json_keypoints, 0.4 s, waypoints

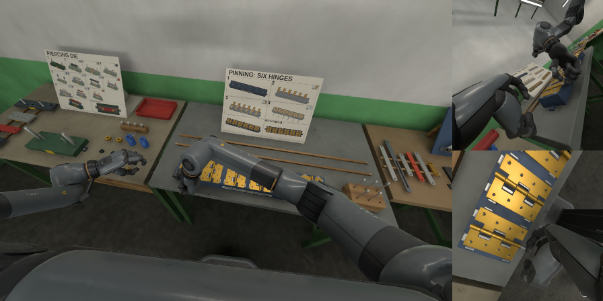R 406 221 57, 13 81 -57, -28 -52 -81, 5, tips 17 31 107, 25 61 109, 6 44 74, -13 40 66. L 439 370 94, 37 -52 -77, -45 63 -64, 15, tips 17 -24 108, 26 -68 109, 6 -44 75, -13 -40 67. Base. Head 6 54. Camera 123 8 676, 59 6 -81, 10 -99 0
{"right": {"points": [390.6, 123.8, 125.5, 409.7, 227.5, 67.0, 402.8, 214.5, 46.8], "thumb": [17.1, 31.0, 107.4], "index": [25.3, 61.4, 109.2], "middle": [5.6, 43.5, 74.5], "ring": [-13.1, 40.5, 66.2]}, "left": {"points": [394.0, 432.1, 186.9, 430.7, 381.1, 83.1, 446.4, 359.1, 105.5], "thumb": [16.9, -24.4, 107.8], "index": [25.9, -68.0, 109.3], "middle": [5.6, -43.9, 74.6], "ring": [-13.1, -40.2, 66.5]}, "base": [0.0, 0.0, 0.000], "head": [0.100, 0.940]}

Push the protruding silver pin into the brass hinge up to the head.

{"right": {"points": [398.1, 123.8, 125.7, 417.2, 227.6, 67.1, 410.4, 214.7, 47.3], "thumb": [17.1, 30.6, 107.4], "index": [24.9, 61.5, 109.2], "middle": [5.6, 43.6, 74.5], "ring": [-13.3, 40.4, 66.0]}, "left": {"points": [394.1, 431.6, 187.2, 430.6, 380.8, 83.3, 446.6, 358.4, 106.0], "thumb": [16.9, -23.7, 108.6], "index": [25.8, -68.1, 109.3], "middle": [5.6, -44.3, 74.3], "ring": [-13.3, -40.2, 66.6]}, "base": [-0.2, 0.0, 0.000], "head": [0.103, 0.940]}
